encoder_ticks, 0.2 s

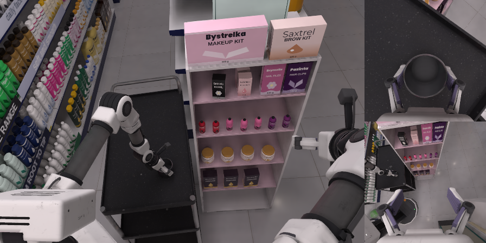R joints 169 10 82 23 -61 129, 589 -224 1559, 47 45 -76, 66 -75 -4, 96. L joints 104 22 104 -18 22 -15, 529 359 886, 37 -7 -93, -17 -98 0, 80. Torso joints 838. Camera 138 -306 2107, 41 50 -76, 69 -72 -10
3975,2157,2977,2307,1359,3511,96,3226,2302,3237,1841,2297,1883,80,838

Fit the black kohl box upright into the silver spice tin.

3975,2157,2976,2307,1359,3511,96,3226,2300,3239,1844,2300,1882,70,838
